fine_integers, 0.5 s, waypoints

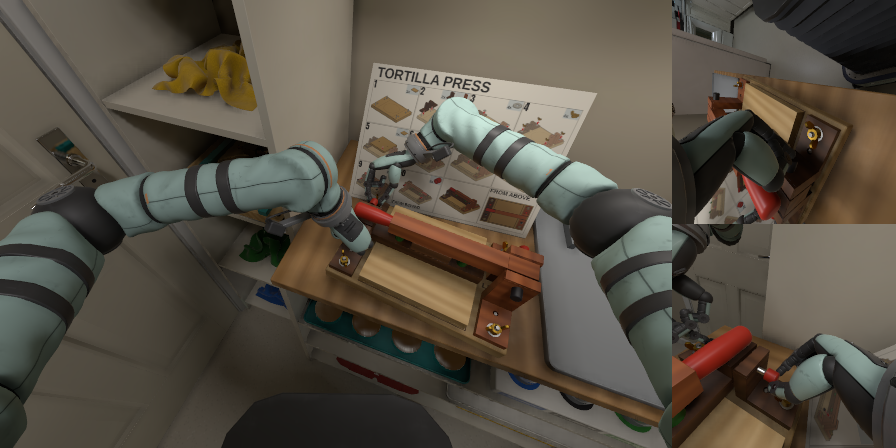R 541 -80 83, -50 21 -84, 39 92 0, 4, tips 13 28 104, 13 52 105, 6 38 54. L 427 -24 88, 50 -2 -86, 54 79 30, 0, tips 17 -37 68, 14 -41 105, 5 -37 62. Base. Camera 142 1 506, 61 1 -79, 1 -100 0
54065,-7966,8300,-5146,-25272,-1494,428,1287,2786,10430,1345,5176,10504,584,3773,5412,42656,-2424,8776,8582,24830,2050,0,1727,-3717,6771,1433,-4087,10461,481,-3653,6205,0,0,0

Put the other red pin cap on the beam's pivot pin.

53280,-7615,8292,-5065,-25271,-1472,0,1297,3232,10308,1408,4716,10371,584,3775,5428,42790,-2469,8742,8569,24818,2062,0,1724,-3729,6777,1326,-4222,10483,482,-3653,6196,4,12,3
